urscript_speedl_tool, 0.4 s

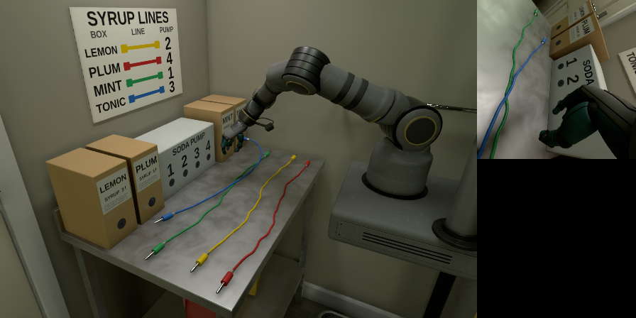R -26 434 977, -10 96 28, -91 3 -42, 21, tips 13 16 105, 13 62 105, 5 37 62. Base. Camera 539, 0 43 90, 100 0 0

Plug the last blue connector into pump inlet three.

speedl(in_tool([0.109, 0.130, -0.016, -0.29, 0.69, 0.87]), a=5)
rq_move(199)
set_thumb([-0.002, -0.006, 0.000])
set_index([-0.002, 0.005, 0.000])
set_middle([0.000, 0.000, 0.000])
set_base([0.000, 0.000, 0.000])
